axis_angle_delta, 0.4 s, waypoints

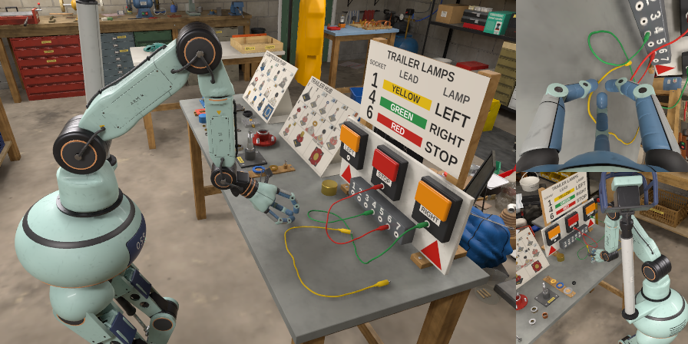R 518 88 865, 80 7 -60, 38 -82 42, 13, tips 0 -16 145, 12 7 144, -12 7 144. Base. Camera 430 -835 1545, -2 87 -50, 100 2 1

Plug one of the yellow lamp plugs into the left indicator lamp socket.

position: 0.3 -0.7 -0.9; rotation: 0.33 -0.62 -0.71 5.1; gripper: 2.2; thumb: 0.0 -0.3 0.2; index: 0.5 0.3 0.2; middle: -0.4 0.2 0.3
base: 0.0 0.0 0.0
